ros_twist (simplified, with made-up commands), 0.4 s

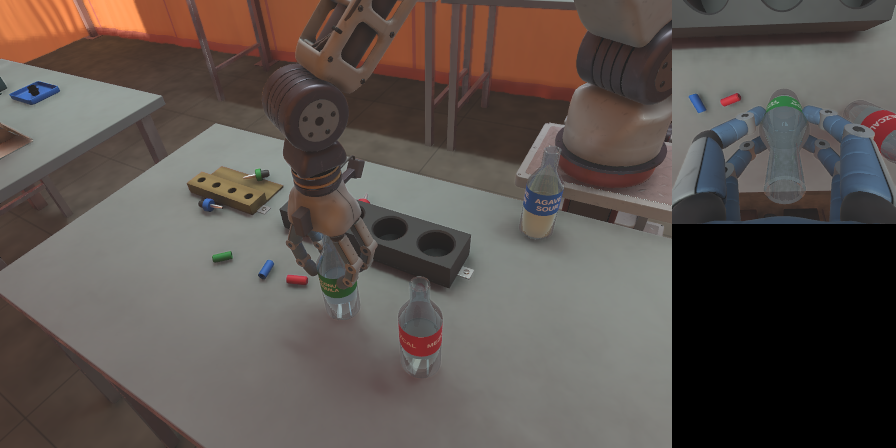R 776 -275 103, 0 0 -100, 1 100 0, 38, tips 19 -26 146, 18 28 146, -18 25 146, -18 -24 145. Base. Camera 1123 28 582, -58 -48 -66, -54 83 -13

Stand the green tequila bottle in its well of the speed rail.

twist: {linear: {x: -0.067, y: 0.040, z: 0.131}, angular: {x: 0.00, y: 0.00, z: 0.00}}
gripper: {position: 0.023}
thumb: {thumb_x: 0.000, thumb_y: 0.012, thumb_z: -0.007}
index: {index_x: 0.000, index_y: -0.014, index_z: -0.012}
middle: {middle_x: 0.000, middle_y: -0.014, middle_z: -0.012}
ring: {ring_x: 0.000, ring_y: 0.014, ring_z: -0.010}
cmd_vel: {linear: {x: 0.000, y: 0.000}, angular: {z: 0.000}}
